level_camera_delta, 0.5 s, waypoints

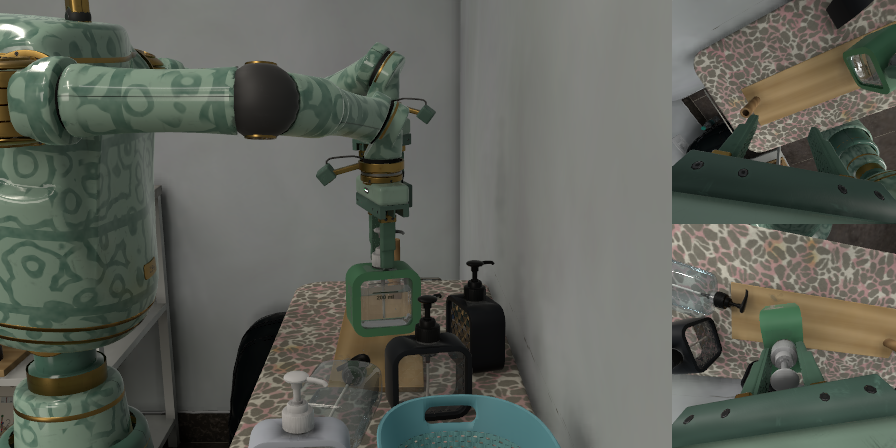R 62 337 1249, -1 100 2, -29 -2 96, 34. L 76 268 1461, 0 100 0, -65 0 -76, 70. Base. Camera 1260, -1 22 98, 100 3 0

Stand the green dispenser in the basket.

R501367483500481500489 L500500500 B500500500
